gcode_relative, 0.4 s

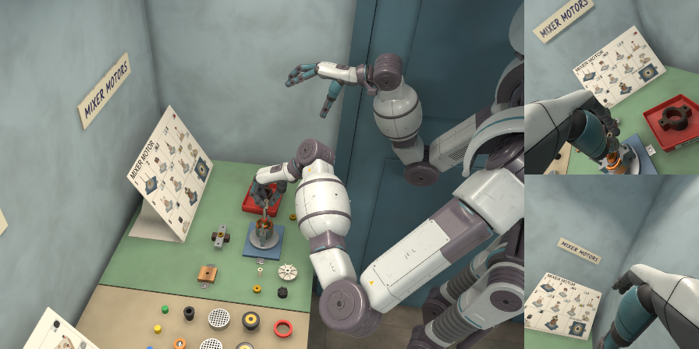R 628 -8 423, 54 21 -81, 82 9 57, 119, tips 21 -14 152, 30 130 154, 6 130 154. L 637 207 151, 8 5 -100, -92 -39 -10, 2, tips 22 -46 153, 34 -67 155, 9 -69 154. Base. Camera 86 1158 1156, 40 -66 -63, -85 -52 1

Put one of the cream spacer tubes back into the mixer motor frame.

T2 G91 G1 X0.0 Y0.0 Z-2.2 A0.0 B0.0 C0.0 S0.2
